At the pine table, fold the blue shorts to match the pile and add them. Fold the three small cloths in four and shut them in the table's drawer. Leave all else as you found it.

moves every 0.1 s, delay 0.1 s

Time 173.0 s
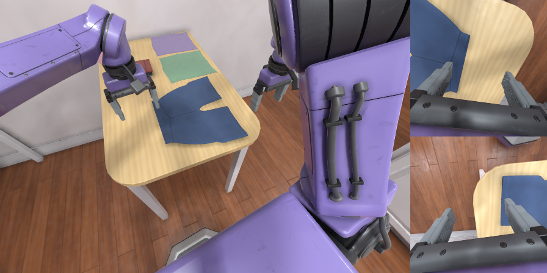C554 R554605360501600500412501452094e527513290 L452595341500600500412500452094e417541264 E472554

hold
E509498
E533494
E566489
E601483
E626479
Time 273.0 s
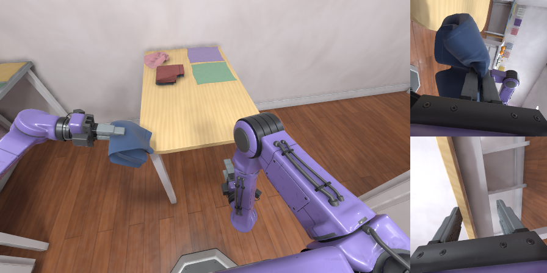C550 R523662344480511597502599490066e532576313 L437605338592535519534406506011e373593245 E490550

hold
hold
R504497500496500499500
R509493501492501499500
R515488501486501498500
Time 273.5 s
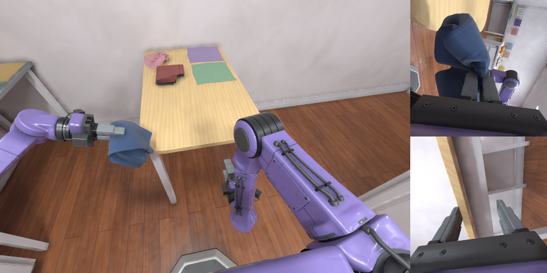C550 R524662344480511597502599489066e532576313 L437605338592535519534406506011e373593245 E490550

R520484500482501497500
R522481499478500496500
R524480499477500496500e568437497
R523479498476500497500e569436487
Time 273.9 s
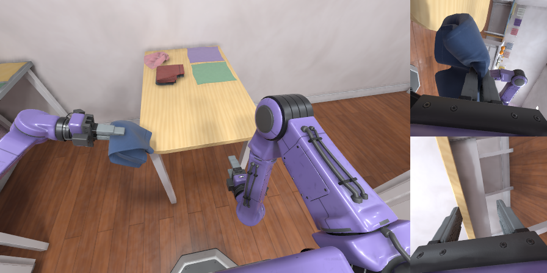C550 R529658344482528594506596472066e545562316 L437605338592534519534406506011e373593245 E490550

R523479498476500497500e567438477
R523479497476500497500
R523480496475500497500
R523480495475500497500
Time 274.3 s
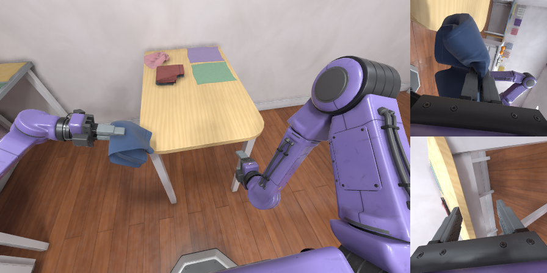C550 R537651344484552584510585449066e565542311 L437605338592534519534406506011e373593245 E490550

R523479495475500497500
R523478495476499496500
R523478495476500496500
R523477496476500496500
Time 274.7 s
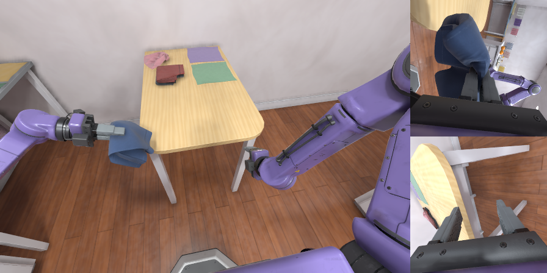C550 R544645343487573567513568428066e577525296 L437605338592534519534406506011e373593245 E490550

R523477496476500496500
R524476497476500496500
R524475497476500496500
R525474497476500496500
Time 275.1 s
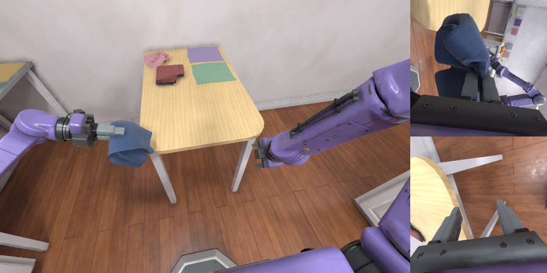C550 R552638342491588546516547413066e570514282 L437605338592535519534406506011e373593245 E490550

R525474497476500496500e451495489
R525474496476500495500e459501497
R525475496476500495500e468504503
R521478496479499496500e480506507
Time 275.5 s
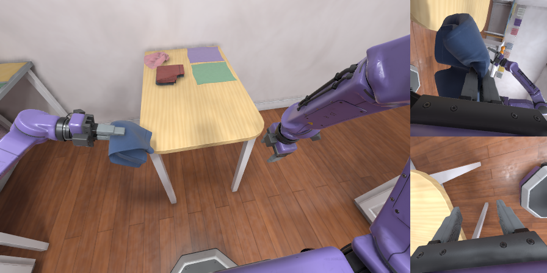C550 R560630341495597522517522404066e555511277 L437605338592535519534406506011e373593245 E490550

R518483496483499496500e488506508
R511489497
R506495498494500498500
hold
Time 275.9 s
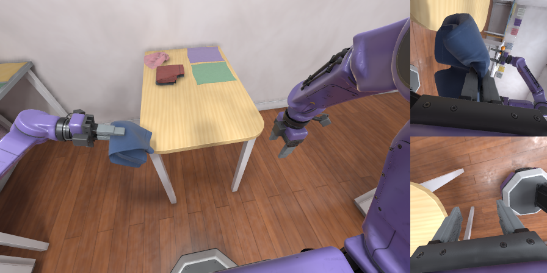C550 R566624340499600502518502402066e550512279 L437605338592535519534406506011e373593245 E490550

hold
R501500500500500500500
hold
hold
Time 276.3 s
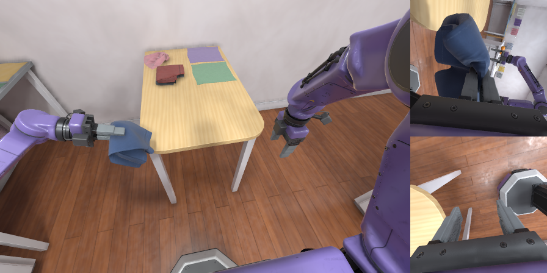C550 R566623339500600500518500402066e550513279 L437605338592535519534406506011e373593245 E490550

R500500500 B504500500
B516500500
B533500500
B547500500
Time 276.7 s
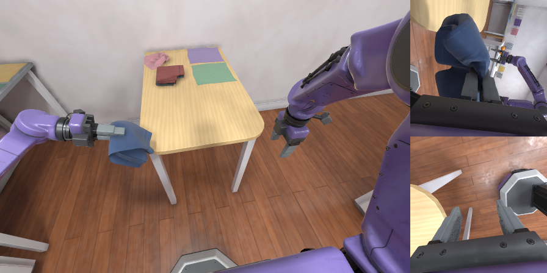C550 R566623340500600500518500402066e550513281 L437604339592535519534406505011e372593247 E490550

B555500500
B555500500
B548500500
B534500500
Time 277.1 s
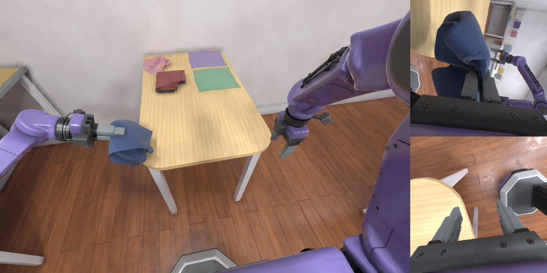C550 R566624339500600500518500402066e550512278 L437605338592535519534406506011e373593244 E490550

B517500500
B508500494
B511500483
B522499468
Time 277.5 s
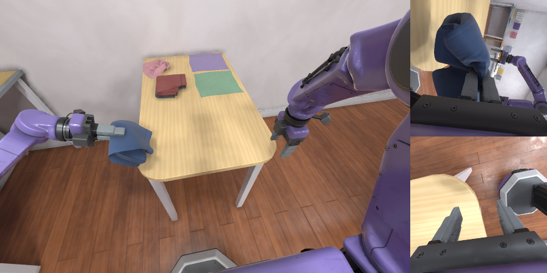C550 R566624339500600500518500402066e550513279 L437605338592534519534406506011e373593245 E490550

R501502503 L501502505 B533499455
L502503507 B543498444
B550497435
R502500499 B556496426
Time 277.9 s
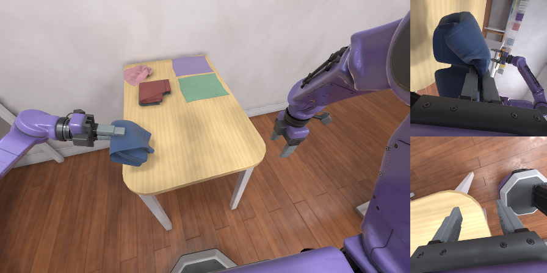C550 R567623339500600500518500402066e550513279 L437605338592534519534406506011e373593245 E490550

B559496422
L502500501 B561496421
B561495420
R501500500 B560496421
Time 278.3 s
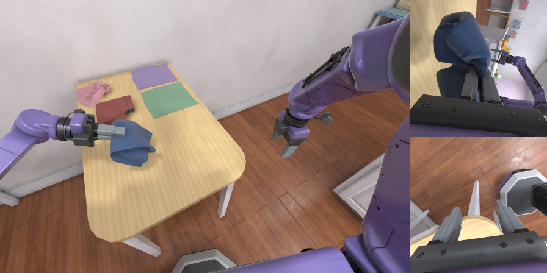C550 R567623339500600500518500402066e550512279 L437605338592535519534406506011e373593246 E490550

B556496427
B550497436
B542497444
B534498456
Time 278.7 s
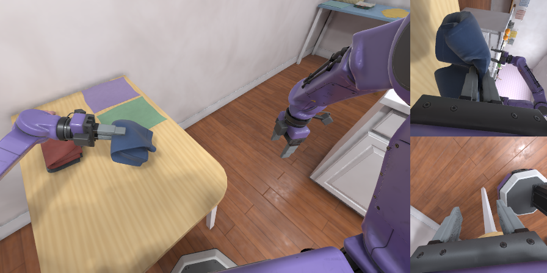C550 R567624339500600500518500402066e550512278 L437605338592535519534406506011e373593245 E490550

R499499498 L499498497 B525499468
B514499483
R498499499
L498498496
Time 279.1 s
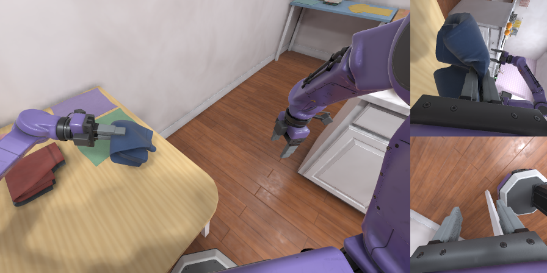C550 R567624339500600500518500402066e550512278 L437605338592535519534406506011e373593245 E490550

hold
hold
hold
R500500501
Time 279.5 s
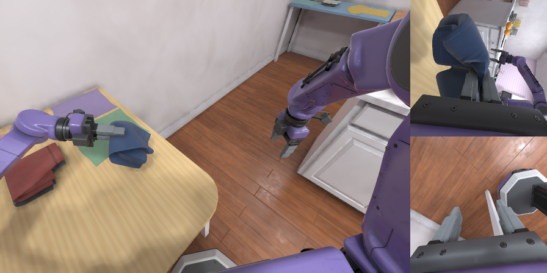C550 R566623340500600500518500402066e550513280 L437604338592535519534406506011e373593246 E490550

hold
hold
hold
hold
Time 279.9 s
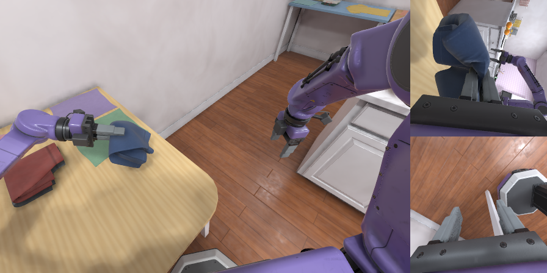C550 R566623340500600500518500402066e550513279 L437605338592534519534406506011e373593245 E490550

hold
hold
E507501
E527501
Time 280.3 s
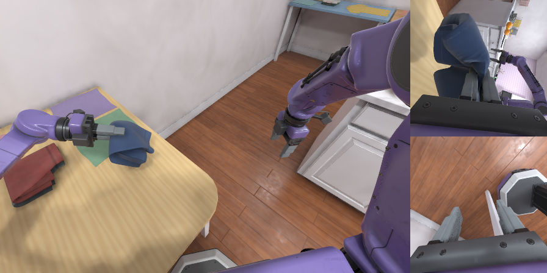C550 R566623340500600500518500402066e550513279 L437605338592535519534406506011e373593245 E490550

E559500
E594500
E623500
E640500
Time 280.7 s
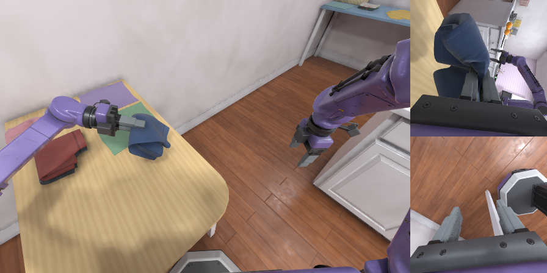C550 R585623326500600500500500400066e558513270 L457605348594535502535406499011e377592268 E500550

E641500
E627500
E599500
E562500
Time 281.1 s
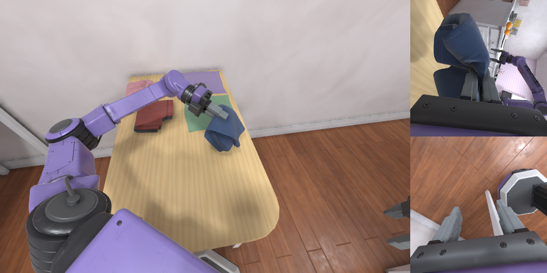C550 R623623267500600500446500416066e570513234 L527605354580535451529406481011e417592329 E533550

hold
hold
hold
hold
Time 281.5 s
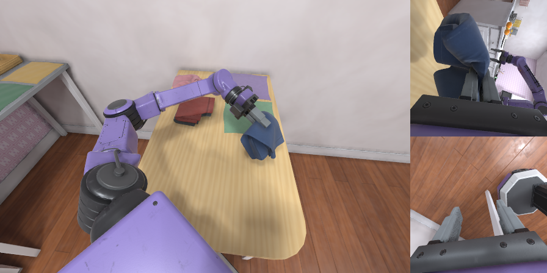C550 R628623241500600500430500429066e569513219 L552605346568535436524406475011e439593345 E545550

hold
hold
B501500499
B504500489
B511500472
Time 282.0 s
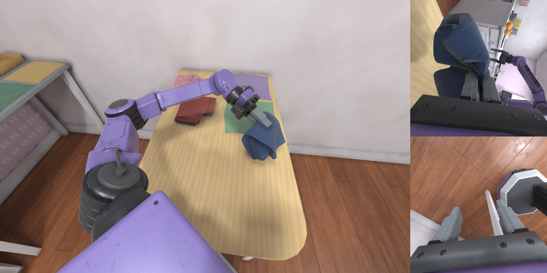C550 R628623240500600500430500429066e569513219 L553604346568534435524406475011e440593345 E545550

R501501499 L502500499 B518499456
B521499452
L504501500 B518500461
B510500478
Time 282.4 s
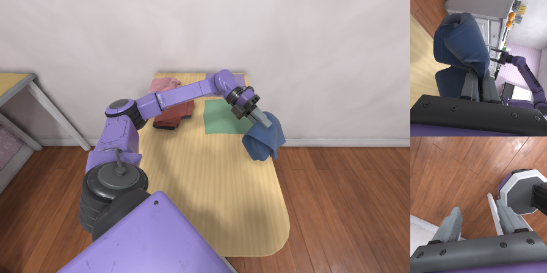C550 R628624240500600500430500429066e567512219 L553605346568535435524406475011e437592344 E545550

hold
L494498499
hold
L501500500
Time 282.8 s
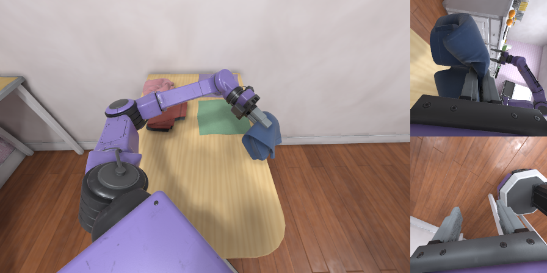C550 R628623240500600500430500429066e570512219 L553604346568534435524406475011e441593346 E545550

R502502501
hold
hold
hold
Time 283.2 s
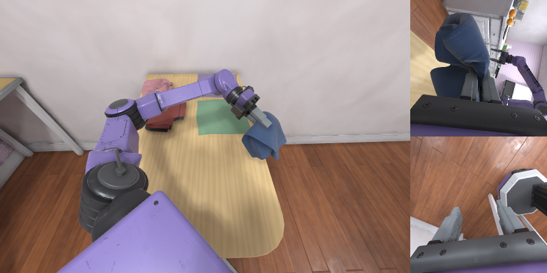C550 R628624240500600500430500429066e569513219 L553605346568535435524406475011e440592345 E545550

hold
hold
hold
hold
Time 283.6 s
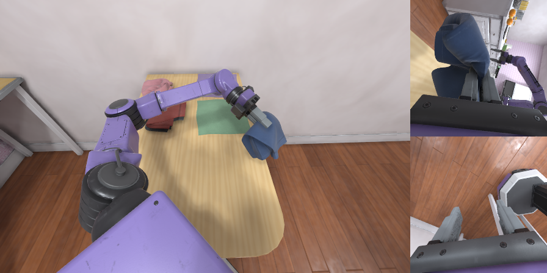C550 R628624240500600500430500429066e569513219 L553605346568535435524406475011e440592345 E545550

hold
hold
hold
hold
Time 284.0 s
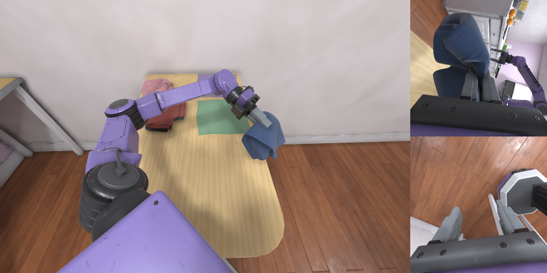C550 R628623240500600500430500429066e569513219 L553605346568535435524406475011e440592345 E545550

L490497505501498501500
L479495512502496502500
L463492522503493504500e466478491
L451490529503491505500
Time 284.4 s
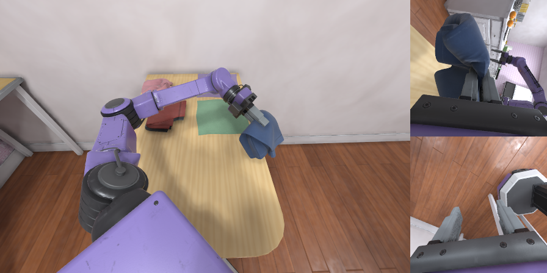C550 R628624240500600500430500429066e569513219 L549604348569536438526407475011e438591345 E545550

L443489534503489506500
L441490536504488506500
L441491537504488507500
L443492537504489507500
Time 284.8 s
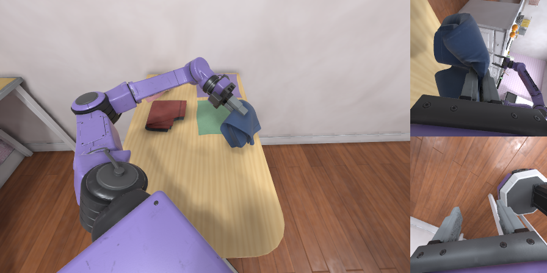C550 R628623240500600500430500429066e569513219 L532601358574543448535410475011e425583340 E545550

L444493537504489507500
L445494537504488507500
L446496538504488507500
L447497538504488507500
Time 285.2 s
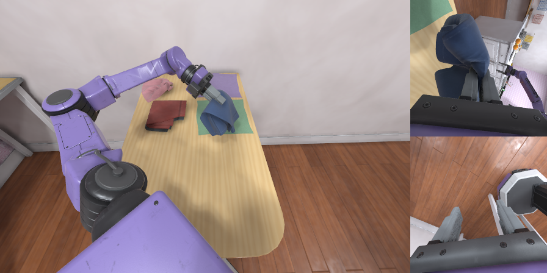C550 R628623240500600500430500429066e569513219 L514599370576550460545414476011e415576333 E545550

L449499538504488507500
L450500538504487507500e488487486
L451501538503486508500
L452502538503484510500
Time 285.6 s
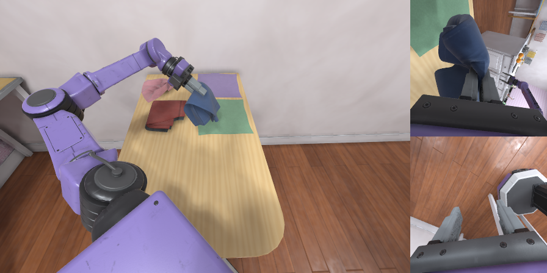C550 R628623240500600500430500429066e569513219 L498598382577558472554418480011e409572328 E545550

L453503538502483511500
L455505538502482511500
L455506539501482511500
L458507538501482510500
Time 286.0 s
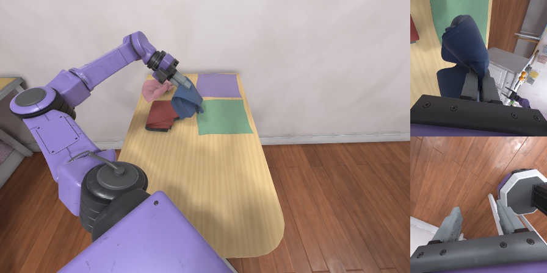C550 R628623240500600500430500429066e569513219 L483599394574567488566425489011e407569325 E545550

L464507533501485509500
L472506526501488507500
L483504516501492505500
hold
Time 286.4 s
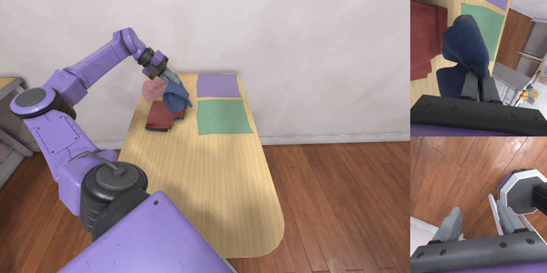C550 R628623240500600500430500429066e569513219 L471602404568573500573432500011e407570325 E545550

L497500502
hold
hold
hold
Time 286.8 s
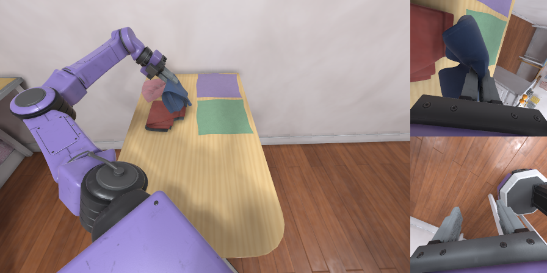C550 R628623240500600500430500429066e569513219 L470602406567574502574433502011e407570325 E545550

hold
hold
hold
hold
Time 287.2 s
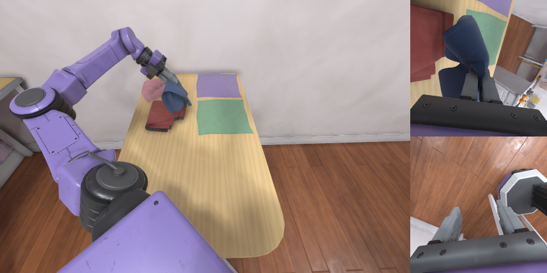C550 R628623240500600500430500429066e569513219 L470602406567574502574433502011e407570325 E545550

L498504500
L495509501500500499500e499496498
L490516501500500498500
L486521501500500497500
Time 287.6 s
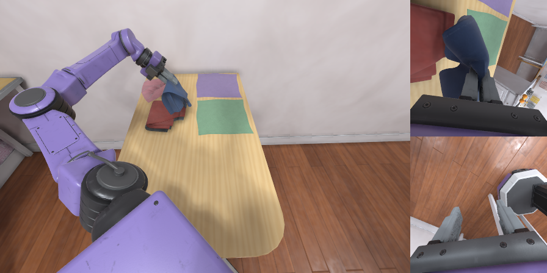C550 R628623240500600500430500429066e569513219 L469604406567574502574433502011e407569325 E545550

L483524501499500496500
L481525501500500496500
L480525500500500496500
L480525499500500496500
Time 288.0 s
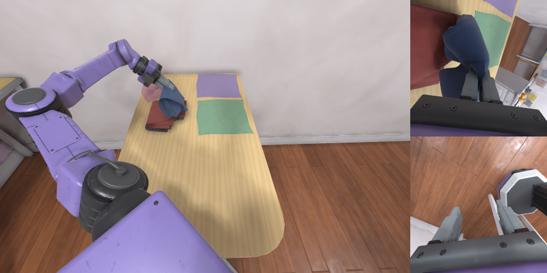C550 R628623240500600500430500429066e569513219 L464611406570571501571430502011e406569324 E545550

L479525499500500496500
L479525499500500496500
L478524500500500496500
L478523499500500496500
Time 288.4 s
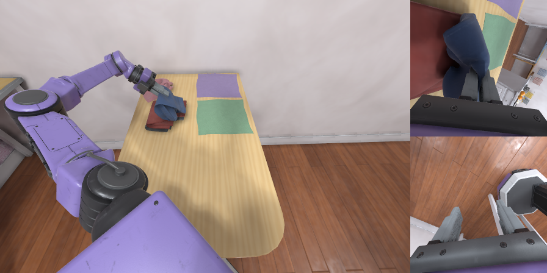C550 R628623240500600500430500429066e569513219 L458619406574568501568426501011e405569323 E545550

L478523499500499495500
L478522499500499495500
L481519499500500495500
L485514500
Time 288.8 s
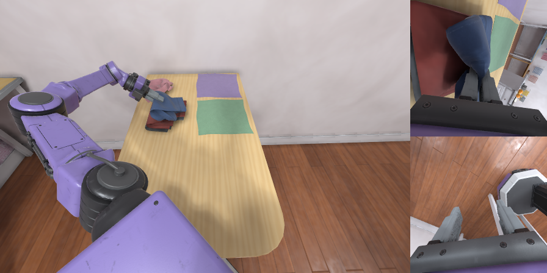C550 R628623240500600500430500429066e569513219 L450626406577563502563423502011e405571323 E545550

L491509500
hold
hold
hold
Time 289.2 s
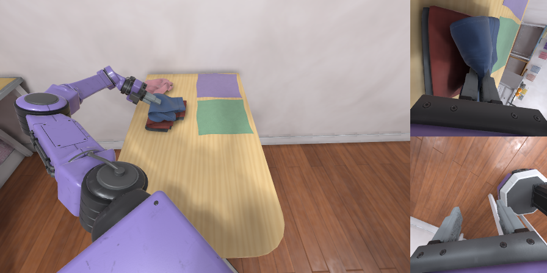C550 R628623240500600500430500429066e569513219 L447629406579562501562421501011e406572324 E545550

hold
L504495500
L508488501
L515479501500500501500
L519472501500499502500e498490497
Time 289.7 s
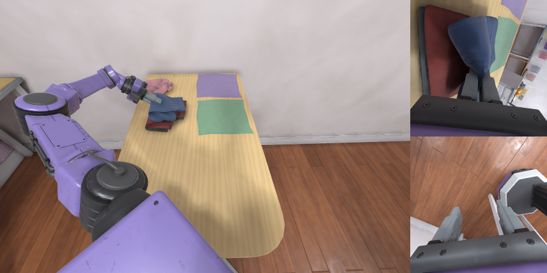C550 R628623240500600500430500429066e569513219 L449628406579562501562421501011e406572324 E545550

L522467500e497491496
L523465499e498490497
L524461498
L524459496500500498500
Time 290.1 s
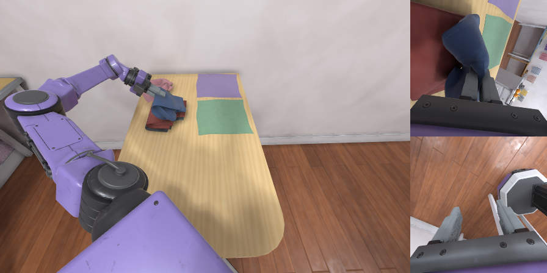C550 R628624240500600500430500429066e569513219 L455618406577564502564423502011e405569323 E545550

L524461494
L523467490500500496500
L521477483500500496500
L520487476500500496500
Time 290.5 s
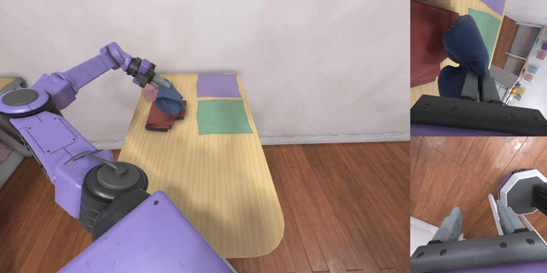C550 R628623240500600500430500429066e569513219 L463606404579562502562421502011e404567321 E545550

L517493472500500496500
L513497473
L508498481
hold
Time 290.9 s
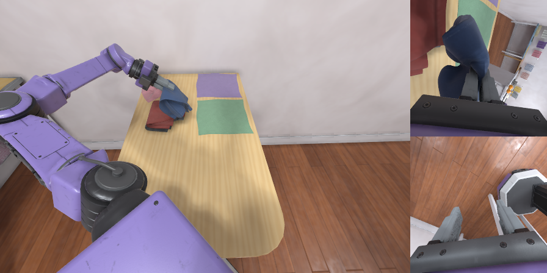C550 R628623240500600500430500429066e569513219 L468604396581559502559419502011e400565315 E545550

hold
hold
hold
hold
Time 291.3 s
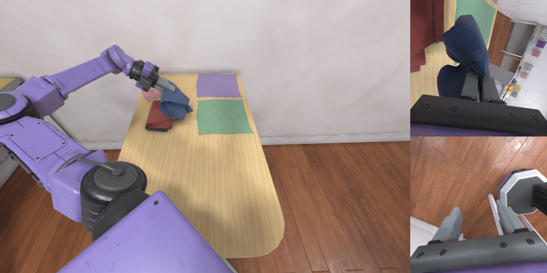C550 R628623240500600500430500429066e569513219 L469604394581559502559419502011e399565313 E545550

hold
hold
hold
hold
